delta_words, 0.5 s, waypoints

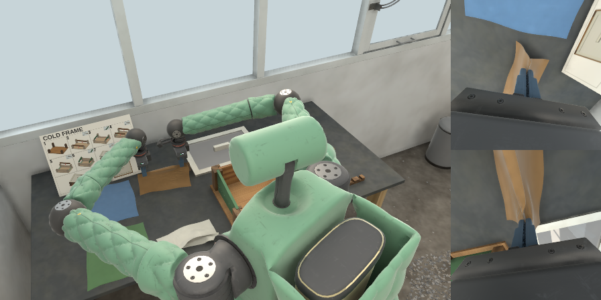R -242 1136 1286, 0 100 0, -36 0 93, 2. L -411 1136 1223, 0 100 0, -35 0 94, 2. Base. Camera 1235, -2 63 77, 100 3 0

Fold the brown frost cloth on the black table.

R left 19 up 35 away 48 tipaway 0 close 2 L left 19 up 35 away 48 close 2 B500500500
